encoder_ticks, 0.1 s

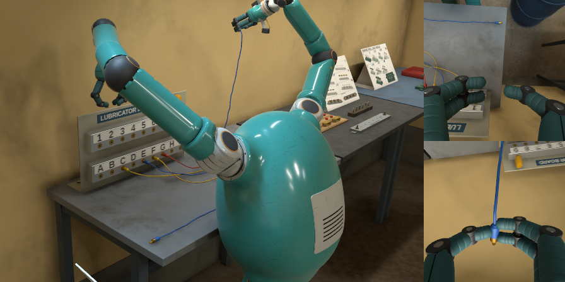R joints 128 94 -52 102 92 -98 -47, 430 -340 583, 82 -1 -57, 4 100 4, 5, tips 0 -11 130, 12 10 130, -12 10 131. L joints 144 69 -112 80 132 -106 -56, 439 268 386, -13 1 -99, 1 100 1, 24, tips 0 22 129, 12 -20 130, -12 -20 130. Torso joints 471. Base. Camera -756 1201 861, 60 -72 -36, -75 -65 5
3508,3113,1458,3212,3090,927,1515,5,0,-11,130,12,10,130,-12,10,131,3690,2833,777,2957,3551,847,1410,24,0,22,129,12,-20,130,-12,-20,130,471,0,0,2048

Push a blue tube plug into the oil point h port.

3515,3062,1475,3251,3095,928,1594,0,0,3,120,12,-1,124,-12,-4,123,3690,2833,777,2957,3551,847,1410,24,0,22,129,12,-20,130,-12,-19,130,471,0,0,2048
